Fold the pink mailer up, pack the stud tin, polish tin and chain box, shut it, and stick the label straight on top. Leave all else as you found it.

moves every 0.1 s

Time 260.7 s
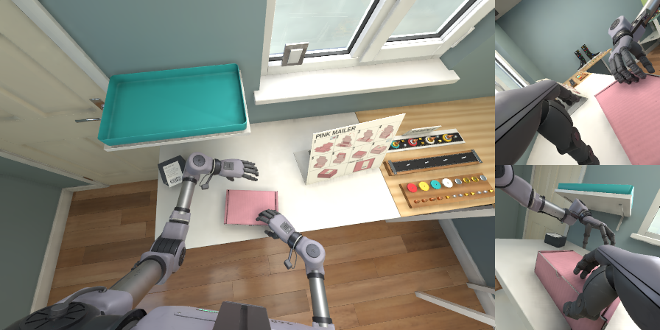C568 R516695257450586511454462580054t515513625i524581626m505582625r486582621l465582609e552641159 L493681306541591500409541501096t515512623i525399626m505394625r484394621l461400604e436650234 E507569

L466486502
Rr500495500 L478492501
L491497500
hold
hold
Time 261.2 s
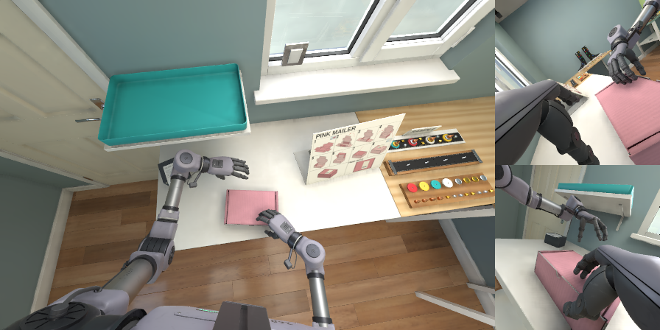C568 R516695257450586511454462580054t515513625i524581626m505582625r486581621l465582609e552641159 L485678307541591499409541501096t515512623i525399626m505394625r484394621l461400604e428649235 E507569

Rr500496500
hold
Rt500501500i500499500m500499500l501497500 L499500500500499500500t500499501i500499500m500501500r500502500l500502501
R500495499t500505500i500495500m500495500r500495500l501494500 L497501502501496499500t500495502i500502500m500505500r501506500l501505502
R501488499t500508500i499492500m500492500r501492500l502491500 L495502504501493497500t500492502i499505500m500508500r501509500l502507503
R507480502500498499500t500510500i499490500m500490500r501491500l502490500 L493503506502488495500t500490501i499509500m500510500r501510500l502507503
R515475506501494499500t500511500i499489500m500489500r501490500l502490500 L491503509503485494500t500489500i499510499m500510500r501510500l501507502
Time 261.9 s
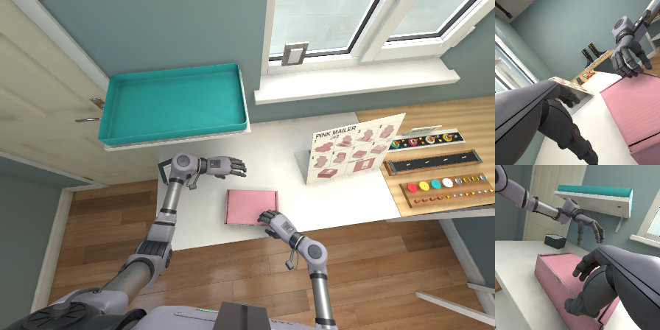C569 R517690257451586511452463580039t515520625i523574626m505574625r487573621l467572609e555641158 L483679309544589505411545492087t515505625i525405626m505402625r485403621l463410609e425649231 E507569

R526477509502490499500t500511500i499489500m500489500r501489500l502490500 L491504510504484493500t500491500i499509499m500511500r501511500l502507501
R534483512502486498500t500510500i499494500m500490500r501493500l501495500 L491504510504484493500i499509500m500511500r501511500l502509500
R538485514503484497500t500504500i499494500m500495500r500496500l501496500 L490504510504483493500t500497498i499509500m500511500r501511500l502509499
R538486514503484497500t500500499i500498500m500499500r500497500 L491504510504483494500t500495499i499511500m500511500r501511500l502509499
R538486513502484498500t501506498i499494499m500498499 L491505509503483494500t500492500i499511500m500511500r501511500l502509500
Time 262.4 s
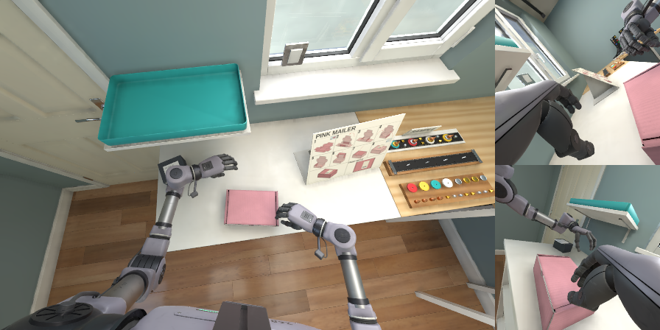C569 R535680263453588502432462563016t515531625i522562626m505562625r488563621l469563609e581641171 L478680315550582526424557469059t515494624i523420625m505419625r486420621l466424609e422650221 E507569

R537486513502485498500t500501500i500498500m500499500r500499500 L491504509503483493500t500490500i499511500m500511500r501511500l501505500
R530488511502488498500t500502500i500497499m500499500r500499500 L491504510504484493500t500489500i500505500m500505500r500505500l501504500
R522491508502491498500t500507498i500496498m500498499 L491504510504484494500t500489500i500504500m500505500r500504500
R513496504501495498500t500500501i500501500m500499500 L491504509503483494500t500497500i500501500m500501500
R504499501500498499500t500499501 L492504510503483493500t500494499i499506499m500504499
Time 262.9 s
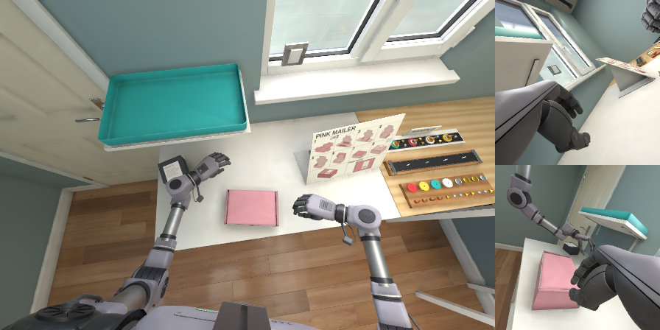C569 R550674268456590496420463547006t515537623i521557624m505560624r488561621l469562609e594638183 L473682321549574546444568452035t515480624i522431626m505430625r487431621l467431609e426651213 E507569

Rm500501501 L492505509504483493500t500499500i500501500m500501500
L491504510504483494500t500496500m500502500
L492504510503483494500t500494500i500502500m500501500
L492504511504483493500t501483496i499508498m500505499
L493503511504483493500t500499500i500499500m500499500
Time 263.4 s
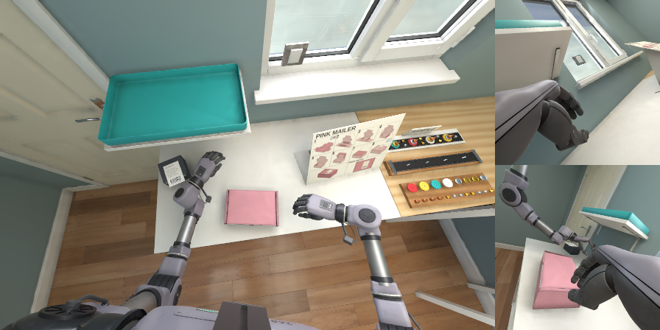C569 R550674268456590495420463547011t515534625i522560625m505560625r488561621l469562609e594638183 L468684328541564565471577443022t515471623i522436625m505433625r487431621l467431609e437652208 E507569

L493503510503483494500m500499501
L494503509503486495500m500498501
L496502507503489496500
hold
L500500501500498500500
